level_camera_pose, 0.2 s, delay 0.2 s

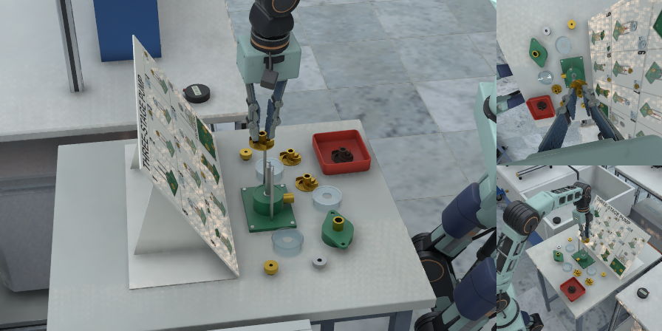R 21 862 1199, -6 100 8, -97 -4 -26, 16. Base. Camera 1059, 0 62 78, 100 0 0
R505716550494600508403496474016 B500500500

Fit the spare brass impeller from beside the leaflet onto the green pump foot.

R508724550498600509401499485007
